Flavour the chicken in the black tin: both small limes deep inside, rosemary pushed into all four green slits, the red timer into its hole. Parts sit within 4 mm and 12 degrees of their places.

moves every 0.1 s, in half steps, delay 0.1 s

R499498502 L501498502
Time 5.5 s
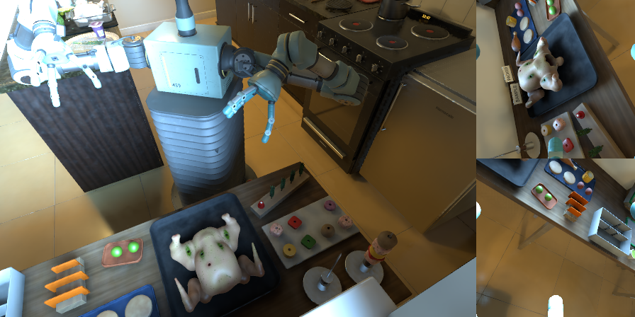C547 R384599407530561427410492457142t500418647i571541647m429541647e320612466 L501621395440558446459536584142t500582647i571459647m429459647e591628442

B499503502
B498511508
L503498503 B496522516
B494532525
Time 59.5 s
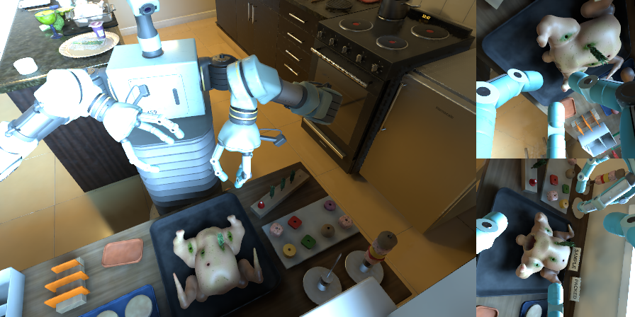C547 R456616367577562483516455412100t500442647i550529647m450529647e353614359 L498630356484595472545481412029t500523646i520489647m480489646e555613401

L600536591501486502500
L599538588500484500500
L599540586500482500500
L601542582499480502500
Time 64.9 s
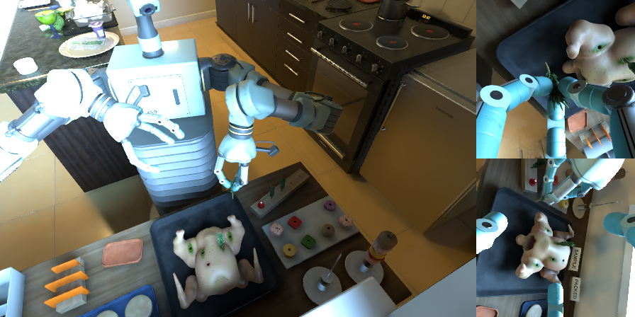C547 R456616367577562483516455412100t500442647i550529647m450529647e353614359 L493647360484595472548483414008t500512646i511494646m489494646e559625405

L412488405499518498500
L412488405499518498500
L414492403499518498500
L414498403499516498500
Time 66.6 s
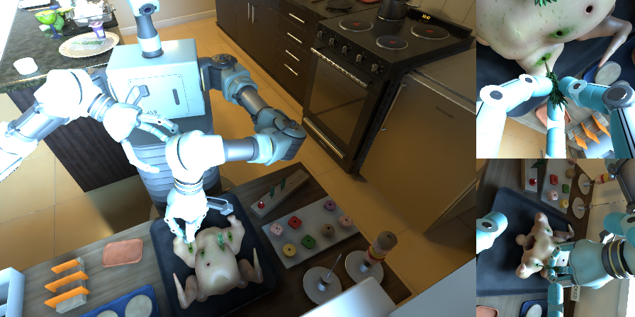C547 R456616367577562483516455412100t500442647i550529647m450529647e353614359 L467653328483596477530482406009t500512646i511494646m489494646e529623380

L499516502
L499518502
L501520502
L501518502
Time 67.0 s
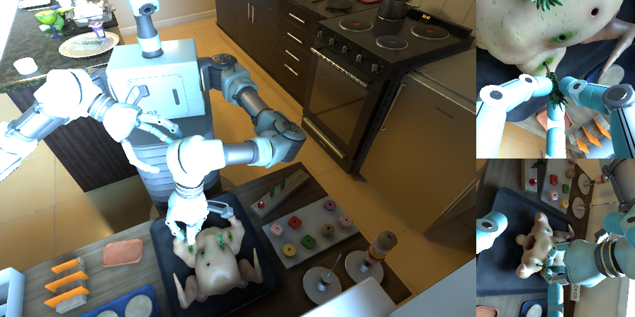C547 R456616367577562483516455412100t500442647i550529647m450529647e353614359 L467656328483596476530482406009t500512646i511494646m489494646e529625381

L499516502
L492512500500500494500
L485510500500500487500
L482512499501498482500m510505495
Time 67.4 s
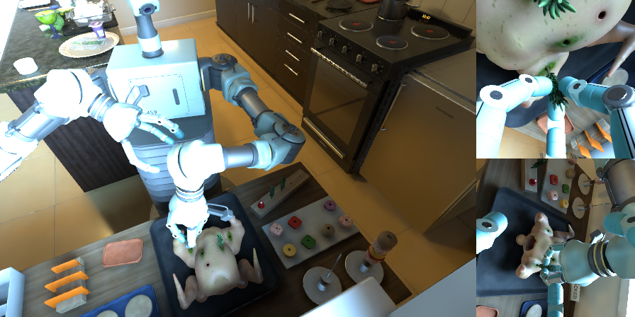C547 R456616367577562483516455412100t500442647i550529647m450529647e353614359 L466659328485596476530482406009t500512646i511494646m489494646e529627381

L482514499501498482500
L487518500500498485500e476484489
L496518501e489490495
L501508502
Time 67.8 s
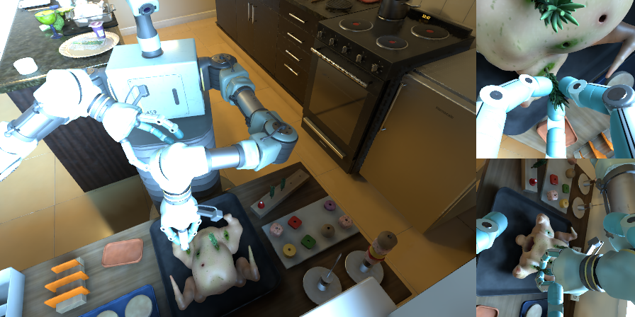C547 R456616367577562483516455412100t500442647i550529647m450529647e353614359 L463661328494597477529479406009t500512646i510494645m489494646e524623378

L503500503502500501500
L510494503500500506500
L516490503500500513500
L519488506499500516500
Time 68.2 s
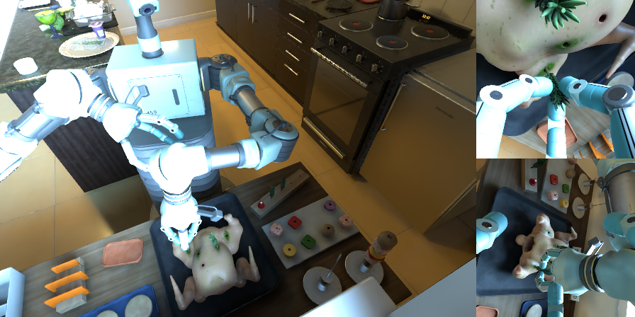C547 R456617367577562483516455412100t500442647i550529647m450529647e353614359 L464661328493597476529479407009t500513646i510494645m489494646e524622378

L521486506501502519500
L515490507
L509494505500500508500
hold
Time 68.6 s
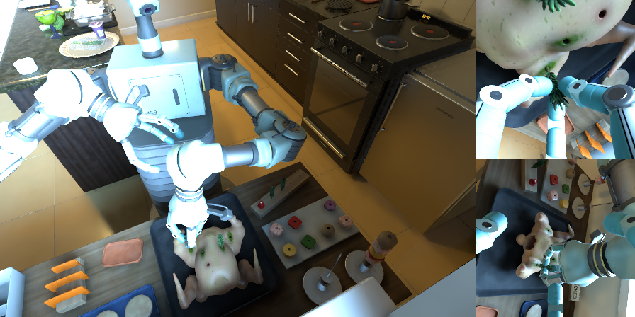C547 R456616367577562483516455412100t500442647i550529647m450529647e353614359 L467659328484596477530482406009t500512646i511494646m489494646e529625381

hold
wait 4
L501498502
hold
Lt500491496i491506496m511504495
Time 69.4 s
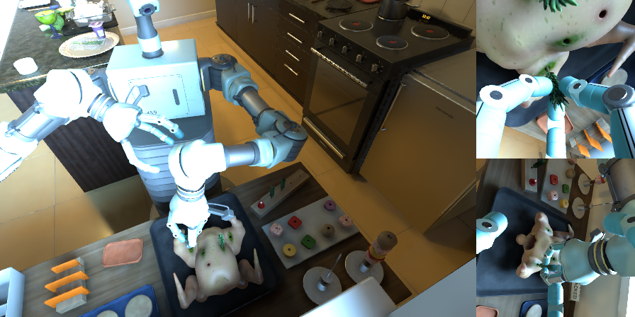C547 R456616367577562483516455412100t500442647i550529647m450529647e353614359 L467659328483596476531482406009t500512646i510494646m489494646e530625381

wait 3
Lt500496498i495503497m506503497
Lt500501500i500501500m501500500
Lt500502500i501499500m499499500
Lt500503500i503499500m498499500
Lt500503500i504498500m497498500
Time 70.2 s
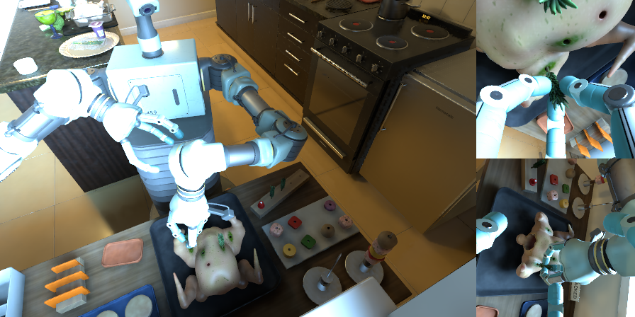C547 R456616367577562483516455412100t500442647i550529647m450529647e353614359 L467659328483596476531482406012t500514646i511493647m487493647e530625381

Lt500507500i507496500m493496500
Lt500507500i507496500m493496499
Lm495497500
Lm498499500
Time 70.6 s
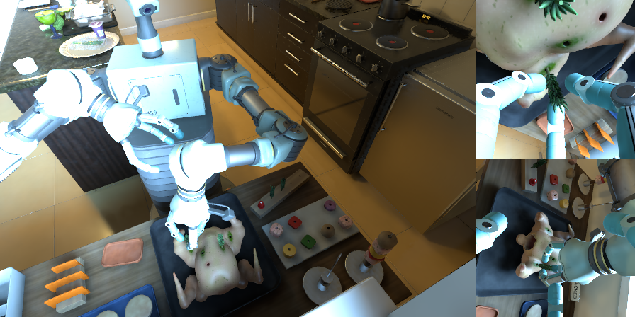C547 R456616367577562483516455412100t500442647i550529647m450529647e353614359 L467659328483596476531482406025t500520646i517489646m482489646e530625381

Lt500501500i501500500
hold
L499496502
L501490502
L501478504
L502464507
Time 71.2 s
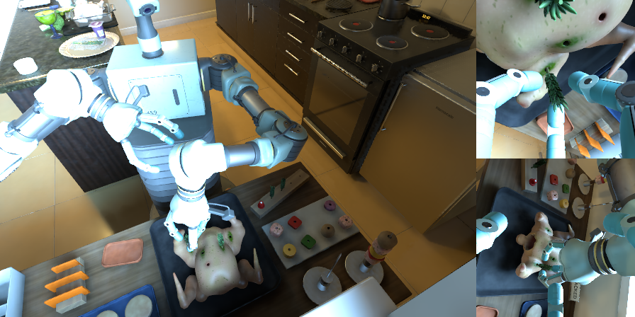C547 R456616367577562483516455412100t500442647i550529647m450529647e353614359 L467659328483596476531482406030t500523646i520488646m480488646e530625381

L503454509
L515446519
L534440533500496500500
L557448553499490502500
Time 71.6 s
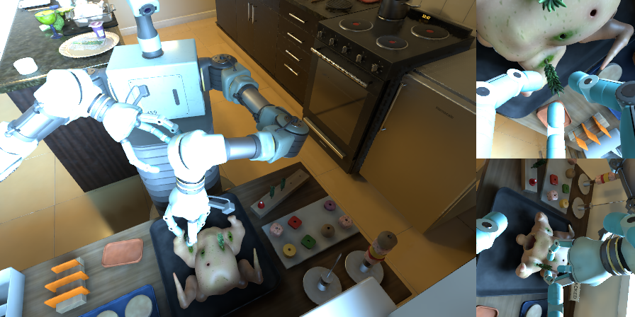C547 R456616367577562483516455412100t500442647i550529647m450529647e353614359 L468652330483596476531482407030t500523646i520488646m480488646e531621382

L580468568499486502500
L593490580499484502500
L599500582499482502500
L600504584499482502500
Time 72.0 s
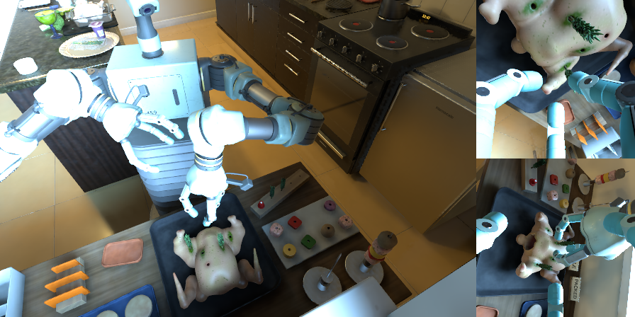C547 R456616367577562483516455412100t500442647i550529647m450529647e353614359 L480646339484595474537482409030t500523646i520488646m480488646e543618390

Re498504499 L600504584499482504500e585524586
L598504584499482504500
L598502584499482502500
L598502584499482502500
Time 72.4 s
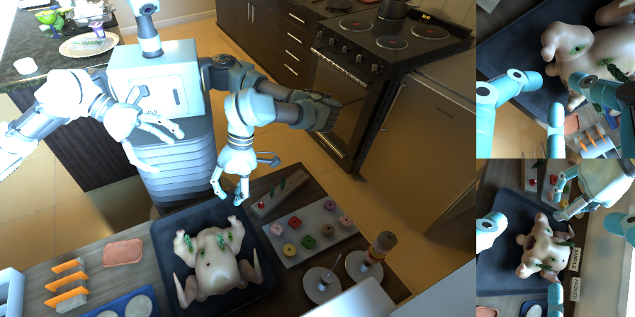C547 R456616367577562483516455412100t500442647i550529647m450529647e353614359 L497647354485595471547481414030t500523646i520488646m480488646e559621405

L598502584499482502500
L598504584499482502500
L598504584499482502500
L594508583499482502500
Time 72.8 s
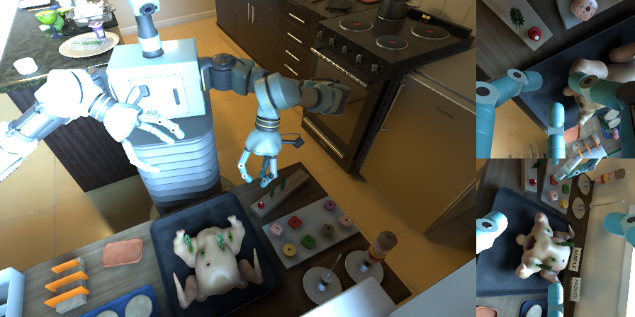C547 R456616367577562483516455412100t500442647i550529647m450529647e353614359 L514648368487594469557482420030t500523646i520488646m480488646e571623426

L594518578499482502500
L575532562499484502500
L549546538
L522542517
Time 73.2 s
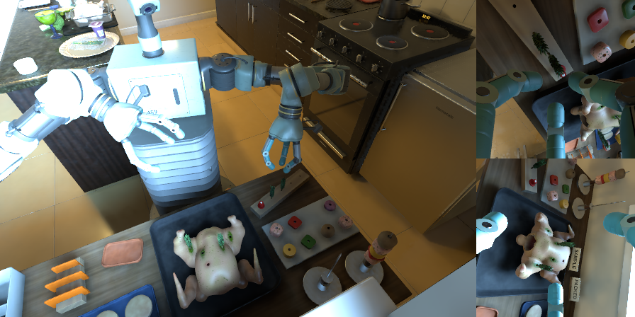C547 R457616367577562483516455412100t500442647i550529647m450529647e353614359 L531651381489594467565482426030t500523646i520488646m480488646e578622451

L505528506
hold
hold
hold
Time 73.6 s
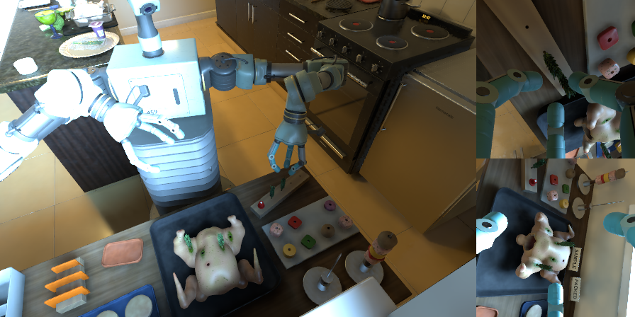C547 R456617367577562483516455412100t500442647i550529647m450529647e353614359 L534657383489594467566482427030t500523646i520488646m480488646e578622458

hold
hold
L498496501
L496496499
hold
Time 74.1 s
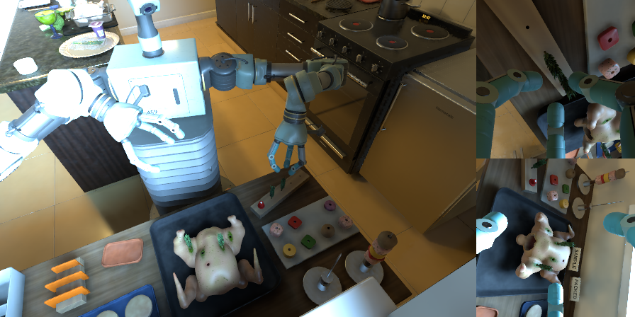C547 R456616367577562483516455412100t500442647i550529647m450529647e353614359 L534657383489594467567482428030t500523646i520488646m480488646e578622458

hold
hold
L496514499502500501500t500498500i498501500m502501500
L495530494t500497499i496502499m504502499
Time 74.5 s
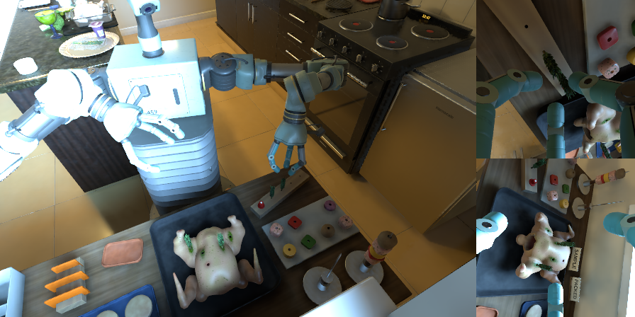C547 R456616367577562483516455412100t500442647i550529647m450529647e353614359 L534657383489594467567482428030t500523646i520488646m480488646e578622457

L494544492t500499500i499501500m502501500
L495548490500502500500t500498499i497502499m503502499
L494544492500502500500t500501501i501500501m499499501
L494536492t500498500i497502499m503502499
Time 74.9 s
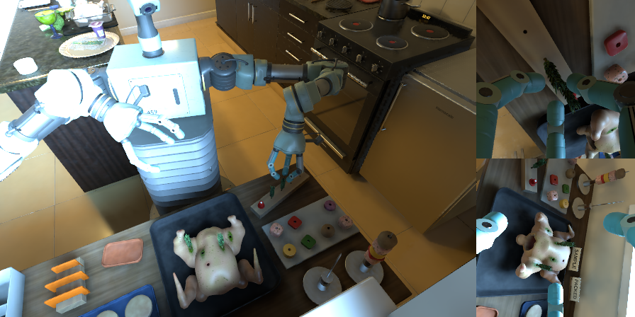C547 R456616367577562483516455412100t500442647i550529647m450529647e353614359 L533665381489594468566483427024t500520646i517490646m483490646e578624457

L495522496t500501501i501499501m499499501
hold
hold
Lm499500500
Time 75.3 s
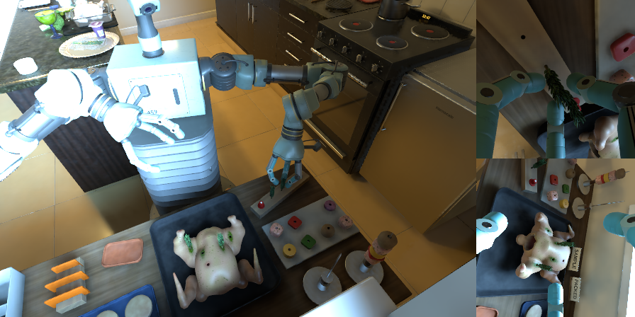C547 R456616367577562483516455412100t500442647i550529647m450529647e353614359 L532669380488594468566483427026t500521647i518490647m482489647e578626456

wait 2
Lt500495500i495503500m504502500
hold
Lt500494500i495503500m504502500
Lt500495500i495503500m505503500
Lt500495500i495503500
